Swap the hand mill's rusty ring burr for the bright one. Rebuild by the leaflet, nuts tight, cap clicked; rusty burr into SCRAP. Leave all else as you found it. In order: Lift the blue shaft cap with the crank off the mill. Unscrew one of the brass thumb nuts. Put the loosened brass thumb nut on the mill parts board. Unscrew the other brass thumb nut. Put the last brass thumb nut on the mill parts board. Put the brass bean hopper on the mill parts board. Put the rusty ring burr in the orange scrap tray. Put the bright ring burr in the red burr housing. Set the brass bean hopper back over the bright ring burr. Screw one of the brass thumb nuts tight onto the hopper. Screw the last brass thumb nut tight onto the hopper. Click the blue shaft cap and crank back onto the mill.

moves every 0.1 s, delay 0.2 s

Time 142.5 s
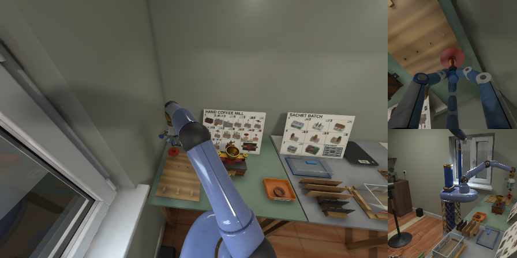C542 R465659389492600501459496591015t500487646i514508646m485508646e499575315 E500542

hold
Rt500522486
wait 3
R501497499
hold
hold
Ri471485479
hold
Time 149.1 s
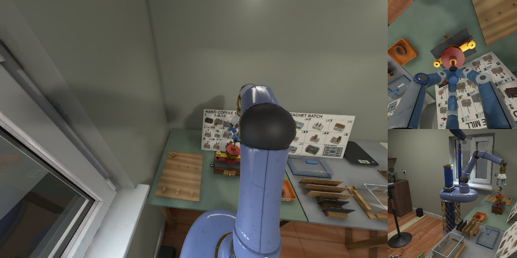C542 R555628369502600500459501591014t500488646i513508646m485509646e532545292 E500542

R500499497502500500500t498521487
R501499498t498521487i472486481
Rt498521487
Rt498521487
Rt498521487
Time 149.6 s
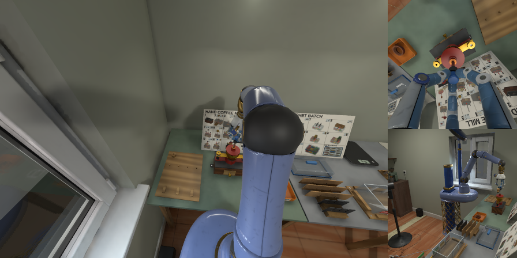C542 R555628367502600503459498591014t500488646i513508646m485509646e533544289 E500542

Rt498521487
Rt498521487
Rt498521487
Rt498521487
Rt498521487m533484474
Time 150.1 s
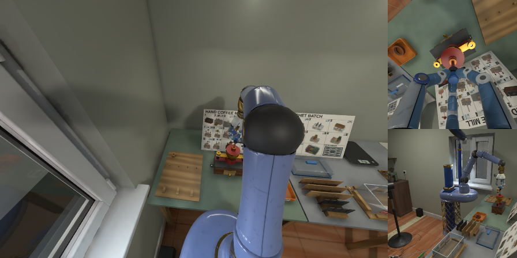C542 R555628367502600503459498591014t500488646i513508646m485509646e533544289 E500542

Rt498521487
Rt498521487
R499500501t498520487
R499502502t498520487
R500503502t498520487
R500504500t498520488
R500504499t498520488
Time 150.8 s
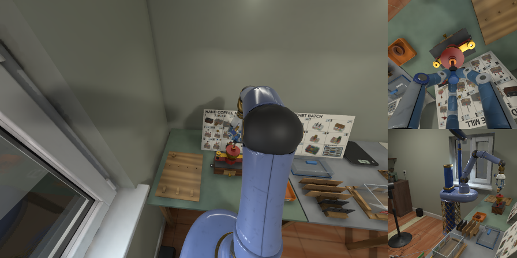C542 R554629368502600503459498591014t500488645i513508646m485509646e533544289 E500542

R500504500t498520488
R500504500t498520488
R500505500t498520488
R500505500t498520488
R500505500t498520488
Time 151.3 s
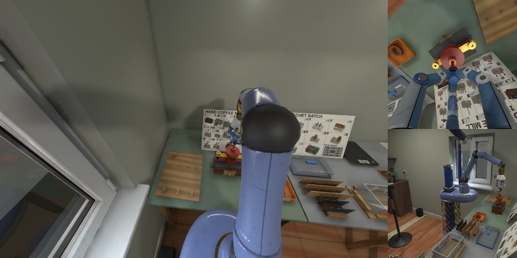C542 R554632368502600503459498591014t500488645i513508646m485509646e532545290 E500542

R500504499t498520488m533483474
R500504499t498520488
R500505500t498520488
R500505500t498520488
R500505500t498520488
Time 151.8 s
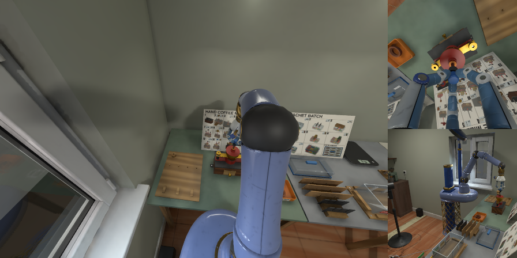C542 R554635368502600503459498591014t500488645i513508646m485509646e532545291 E500542

R500505500t498520489
R500505500t498520489
R500504499t498520488
R500504499t498520488
R500505500t498520488
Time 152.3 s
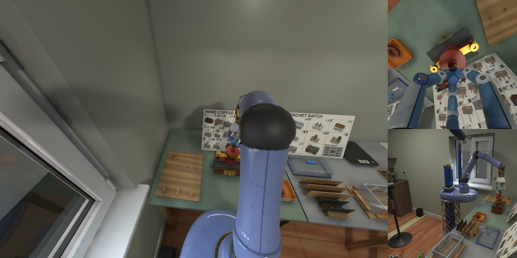C542 R554638368502600503459498591014t500488646i513508646m485509646e532546292 E500542

R500505500t498520488
R500505500t498520488i472487481
R500505499t498520488
R501505500t498520488
R501504500t498520488
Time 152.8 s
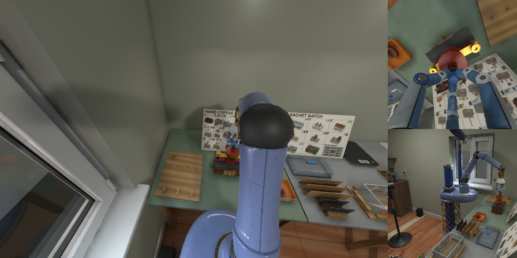C542 R554641368502600503459498591014t500488646i513508646m485509646e532546293 E500542

R501504500t498520488
Rt498520488
R500499500t498520488
Rt498520488
Rt498520488
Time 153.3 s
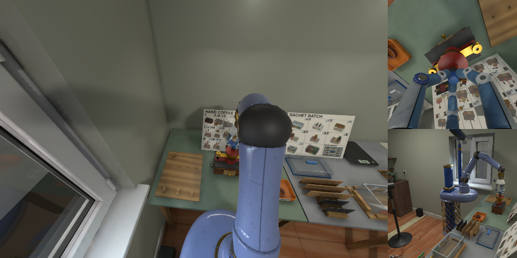C542 R555643368502600503459498591014t500488646i513508646m485509646e532547294 E500542

Rt498520488
Rt498520488
Rt498520488
Rt498519489i474487482m532484475
R500501499t499509495i486493493m517491490
Rt500499500i499500500m501500500
Ri501500500m499500500
Rt500499500i501501500m499501500
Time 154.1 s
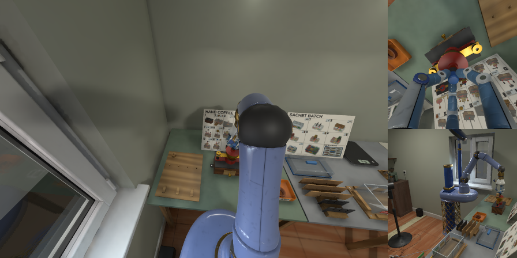C542 R555643368502600503459498591015t500487646i513509646m485509646e532546294 E500542

Rt500499500i501501500
R500501500t500497500i502502500m498502500
R500495500t500488500i509505500m493505500
R500486500t500484500i513507500m487508499
R500474497t500481500i516508500m485509500
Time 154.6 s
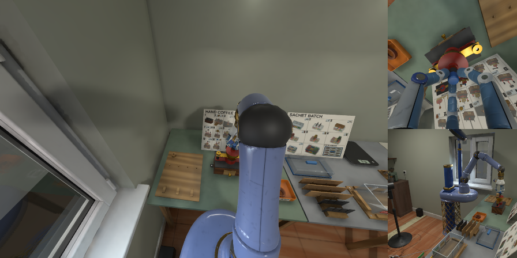C542 R555643368502600503459498591022t500484646i516510646m482511647e532546294 E500542

R499465493t500482500i516509500m484509500
R498464482t500482500i517509500m484509500
R496469468499500501500t500482500i517509500m484509500
R496475458498500501500t500482500i517509500m484509500
R495480454497500501500t500482500i516509500m484509500
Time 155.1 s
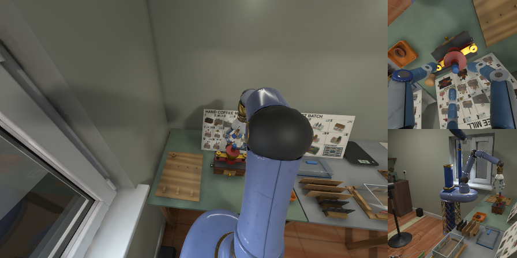C542 R554628362502600504459498591074t500455646i539523647m460523647e533542286 E500542

R495484457t500482500i516510500m484509500
R496486462498500501500t500483500i516510500m484509500
R497490471498500501500t500485501i515509500m486508500
R498493481498500501500
R499497490t500494500
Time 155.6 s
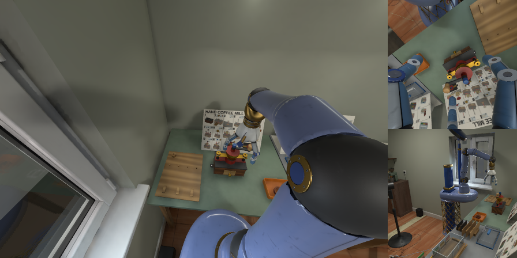C542 R552618340501600502459499591132t500427647i564537647m435538647e538537262 E500542

Rt500497499m499500500
R500500499
hold
hold
hold
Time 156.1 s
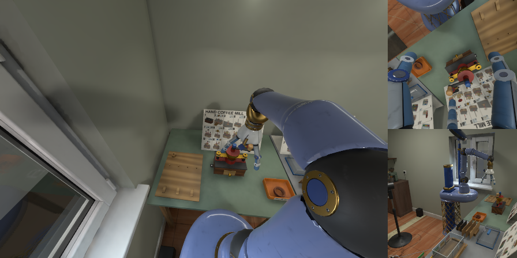C542 R551617336500600500459500591142t500418647i571541647m429541647e540536257 E500542

hold
hold
hold
hold
hold
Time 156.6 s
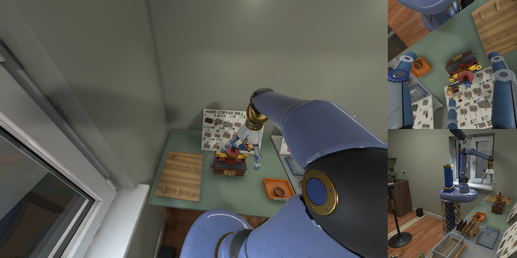C542 R551617336500600500459500591142t500418647i571541647m429541647e540536257 E500542

hold
hold
hold
hold
hold
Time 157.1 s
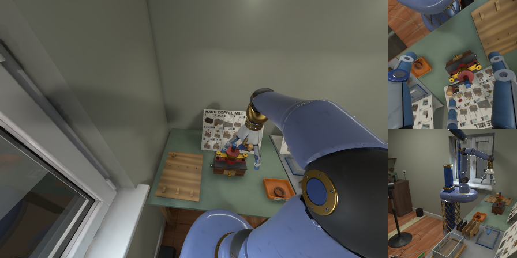C542 R551617336500600500459500591142t500418647i571541647m429541647e540536257 E500542

done
